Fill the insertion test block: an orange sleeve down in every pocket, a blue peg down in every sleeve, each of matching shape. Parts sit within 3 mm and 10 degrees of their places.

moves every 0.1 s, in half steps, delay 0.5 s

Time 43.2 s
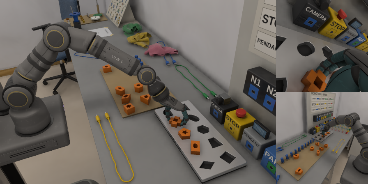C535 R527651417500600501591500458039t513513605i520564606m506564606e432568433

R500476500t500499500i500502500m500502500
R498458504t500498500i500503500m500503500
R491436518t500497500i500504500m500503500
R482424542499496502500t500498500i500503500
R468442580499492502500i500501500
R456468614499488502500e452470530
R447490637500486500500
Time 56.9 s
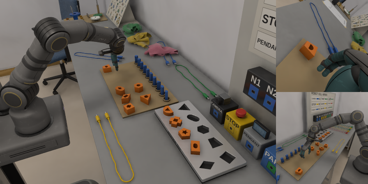C535 R459640517501600500468500595045t513510604i520568605m505568605e431566431

hold
R500498500
hold
hold
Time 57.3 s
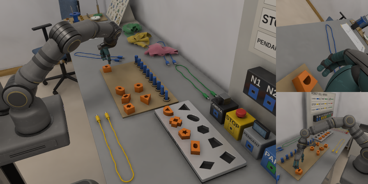C535 R447640533500600500443501582045t513510604i520568605m505568605e434574444

R503524499502500501500
R503548499
R503562499
R503560499
R501540498
hold
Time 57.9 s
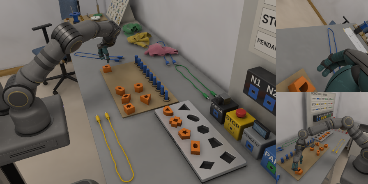C535 R446640534500600500441500581045t513510604i520568605m505568605e434575445

hold
hold
R501500498
hold
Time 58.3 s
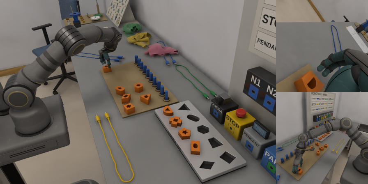C535 R447650534500600500441500581045t513510604i520568605m505568605e437579446

hold
hold
R501498498
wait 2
Rt500506500i500495500m500495500
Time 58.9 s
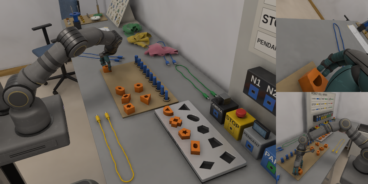C535 R447652534500600500441500581045t513510604i520568605m505568605e437579446

hold
Ri500495500m500495500
Rt500504500i500495500m500495500
Rt500504500i500495500m500495500
hold
Ri500499500m500499500
Rt501511498i499496499m500496498
Rt502519495i499492498m500492497
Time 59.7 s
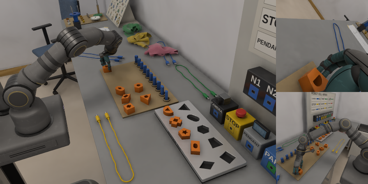C535 R447652534500600500441500581035t513516604i520563605m505563605e437579446

Rt502521494i499491498m500490497
Rt502521494i499489498m499489497
hold
hold
hold
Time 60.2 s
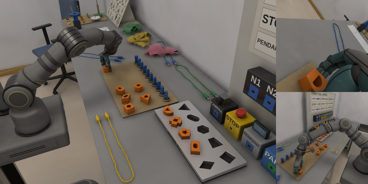C535 R447652534500600500441500581031t513517604i520560605m505561605e437579446

hold
R501482498
R501466498
R501444498
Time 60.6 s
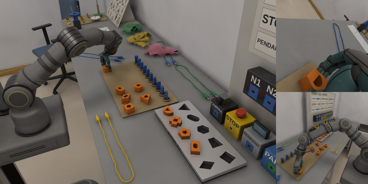C535 R447652534500600500441500581029t513519604i520559605m505560605e437579446

R499430497
R501432498
R501442498
R501464498
hold
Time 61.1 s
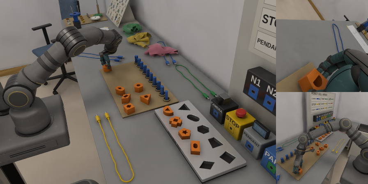C535 R447648534500600500441500581029t513519604i520559605m505560605e436577445

R501492498
hold
hold
Rt500521494
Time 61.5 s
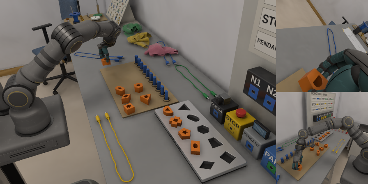C535 R447638534500600501441500581029t513519604i520559605m505560605e434574444

B500497500
B500488500
B500476500
B500463500
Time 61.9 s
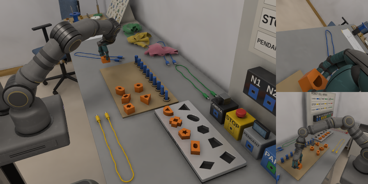C535 R447637534500600500441500581029t513519604i520559605m505560605e434573444

B500453499
B501445499
B501440499
Rt503521494m500489496 B500437499
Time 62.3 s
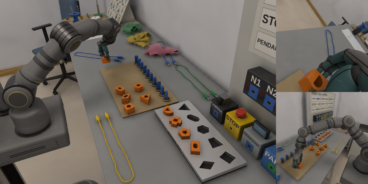C535 R448637531500600500441500581029t511519604i520559605m505560605e435573439

B500437499
B501440500
B501447500
B500455499
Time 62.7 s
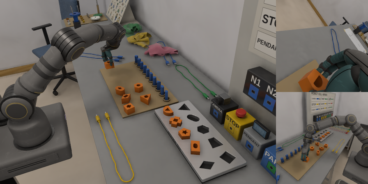C535 R456637511500600500441500581029t511519604i520559605m505560605e444573418

B500466499
B500478500
hold
hold
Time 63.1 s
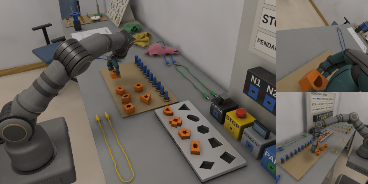C535 R466637486500600501441500581029t512519604i520559605m505560605e453573394

hold
hold
hold
hold
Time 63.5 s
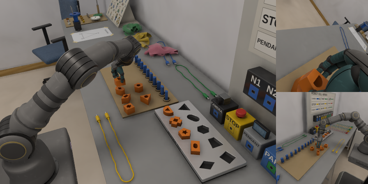C535 R471637473500600501442499581029t512519604i520559605m505560605e457573384

hold
R521498479500512500500
R543498456500524500500
R576498425500540500500t504521494
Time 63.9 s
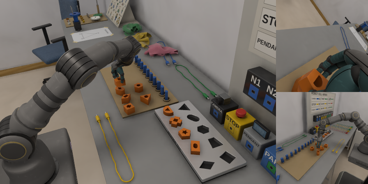C535 R470637474500600500442500581029t512519604i520559605m505560605e457573384

R597498404500554500500
R613500390500562500500
R618500383500566500500
R619500382500566500500
R621500381500568500500
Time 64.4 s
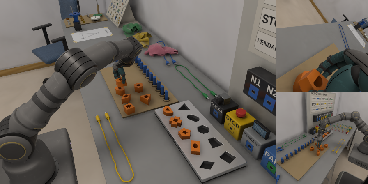C535 R475637470500600500448500586029t512519604i520559605m505560605e456571380

R621498381500566500500
R621500381500568500500
R621498381500568500500
R620500380500568500500t501521494m500490497
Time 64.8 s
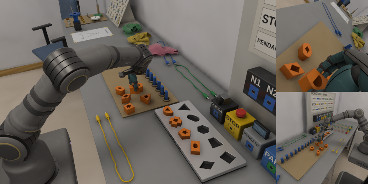C535 R493637453500600501481499598029t514518604i520559605m505560605e453566368

R621498381498568499500
R619500382498566499500
R621500383498566499500
R621500383500566500500
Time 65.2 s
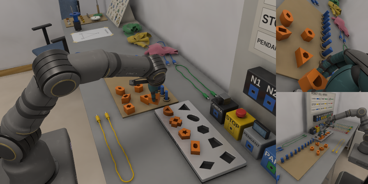C535 R513637433500600501519499598029t514518604i520559605m505560605e451564362

R620504384501566498500
R612510392499562497500
R583532420499546497500
R549548453498528499500
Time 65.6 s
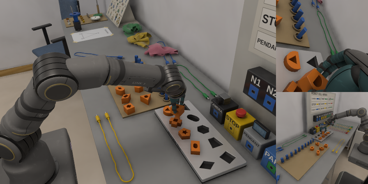C535 R533637413500600500555500583029t513519604i520559605m506560605e453566360

R521544479
hold
hold
hold
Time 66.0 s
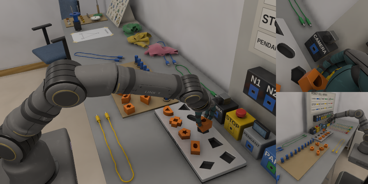C535 R552638394500600501581500558029t513519604i520559605m506560605e459572360

hold
hold
R500502500501502498500
R502506501
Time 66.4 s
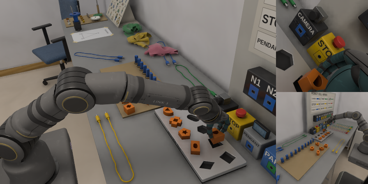C535 R556644390500600500586500551029t513519604i520559605m506560605e461575361

R502510501500504500500
R502514501502504501500
R502514501
R500514500
R500514500
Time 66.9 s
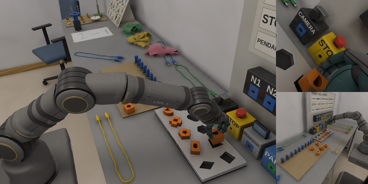C535 R556645390501600500586499550029t513519604i520559605m506560605e461575361

R500514500
R500514500
R500514500
R500516500
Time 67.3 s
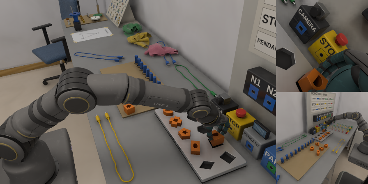C535 R556647391501600501587499549029t513519604i520559605m506560605e462575361

R499520502
R500514500
hold
hold
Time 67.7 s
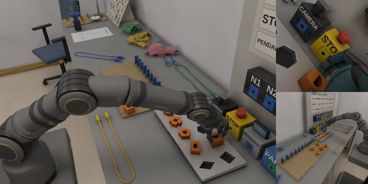C535 R557649390501600501587499549028t512519604i520559605m506560605e462576361

hold
R500500500t501511498i499495499m500494499
R500498500t500499500i500499500m500499500
Ri500501500m500501500
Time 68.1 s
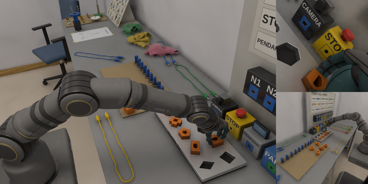C535 R556652391501600501587499549030t512518604i520560605m506561605e463577361

R500494500t500499500i500502500m500502500
R500476500t500499500i500502500m500502500
R496454503t500498500i500503500m500503500
R482432518500498500500t500496500i500504500m500503500
R461426539500496500500t500497500
R431444569500492500500
R405470592500488500500
R390490609499486502500
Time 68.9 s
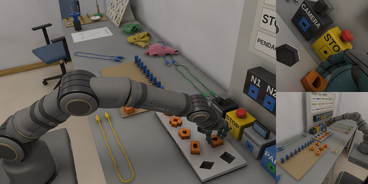C535 R556648391501600501587499549034t512516604i520562605m506563606e462576361

R384498613499484502500
R382502616499484502500
R382502616499484502500
R382502616499484502500
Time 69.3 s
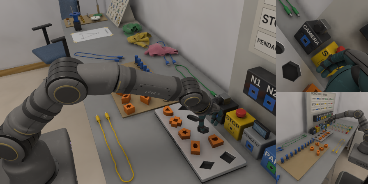C535 R547639400501600501585499552040t512513604i520565605m506565606e454567364

R383502615500484500500
R381502614500484500500
R383502615500484500500
R382502616499484502500
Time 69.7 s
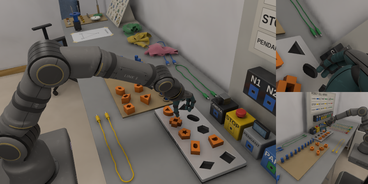C535 R528639419501600500580499560040t512513604i520565605m506565606e444559370

R382502616499484502500
R382502616499484502500
R383502615500484500500
R384502613500484500500
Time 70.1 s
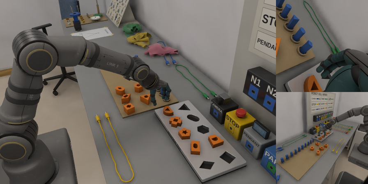C535 R508639439501600500575499567040t512513604i520565605m506565606e436555377

R387502610502486501500
R404500594502488501500
R425502573502490501500
R455500543
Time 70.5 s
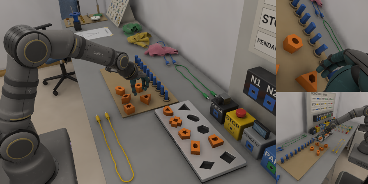C535 R489640458500600500568500573040t512513604i520565605m506565606e429555384

R479500521500496500500
hold
R500498500
hold
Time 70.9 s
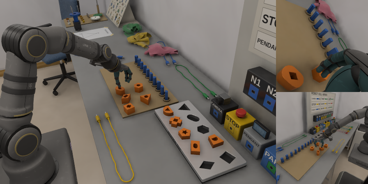C535 R472640475500600500563500578040t512513604i520565605m506565606e425556392

hold
R501524498
R502548496
R502564496
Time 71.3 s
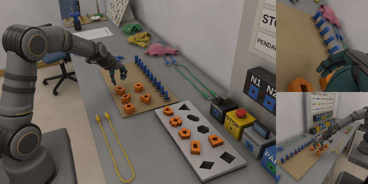C535 R469640478500600500561500579040t512513604i520565605m506565606e425557393

R502560496
R501540498
R501522498502500501500
hold
hold
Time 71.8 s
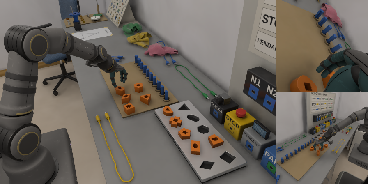C535 R469646478500600500561500579040t512513604i520565605m506565606e425558396

R501498498
hold
hold
Rt500504500i500497500m499497500
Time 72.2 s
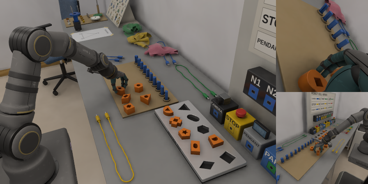C535 R469652477500600500561500579040t512513604i520565605m506565606e425560398

Rt500506500i500494500m499494500
hold
Rt500505500i500494500m500494500
Rt500504500i500494500m500494500
Rt500499500i500496500m500497500
Rt501508498i499496499m500497498
Rt502517496i499494498m500494497
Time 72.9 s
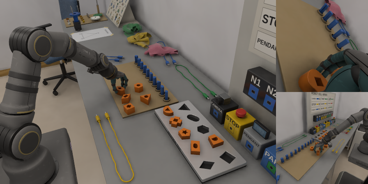C535 R469652477500600500561500579032t512517604i520561606m505562606e425559398

Rt503524493i498491497m500491496
Rt502522494
Rt502522494i499489497m500489497
hold
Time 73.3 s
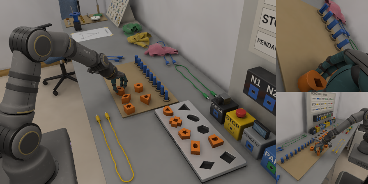C535 R469652477500600500561500579028t512517605i521557606m505558606e425559398

Rm499489496
hold
hold
R501474498
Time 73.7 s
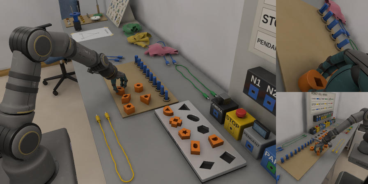C535 R469652477500600500561500579025t513520604i520558605m505558605e425560398

R504448497
R513414491
R528398478
R561418456
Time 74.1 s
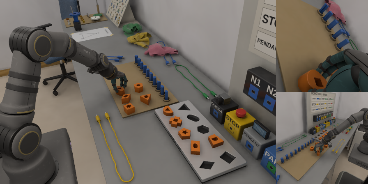C535 R469652477500600500561500579025t513520604i521557605m505557605e425560398

R592452433500502500500
R615484418
R625498411
R628504408500502500500
